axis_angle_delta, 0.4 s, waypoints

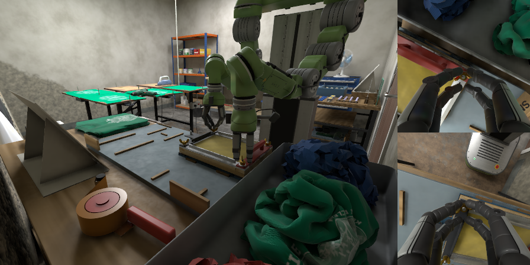R 399 -160 96, 0 0 -100, -33 94 0, 5, tips 18 -10 146, 18 11 147, -18 9 147, -18 -11 147. L 591 93 96, -10 1 -99, 90 43 -9, 6, tips 18 13 148, 18 -9 147, -18 -10 146, -18 9 147. Base. Camera 1073 334 356, -71 -62 -33, -65 76 -1

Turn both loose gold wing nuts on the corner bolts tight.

right position: -0.1 0.0 0.7; rotation: 0.00 0.00 1.00 55.6; gripper: 0.4; thumb: 0.0 0.0 0.0; index: 0.0 -0.1 0.0; middle: 0.0 0.0 0.0; ring: 0.0 0.1 -0.1
left position: 0.0 0.0 0.8; rotation: 0.09 0.00 1.00 55.8; gripper: 0.3; thumb: 0.0 -0.3 -0.1; index: 0.0 0.0 0.0; middle: 0.0 0.1 0.0; ring: 0.0 0.1 0.0
base: 0.0 0.0 0.0
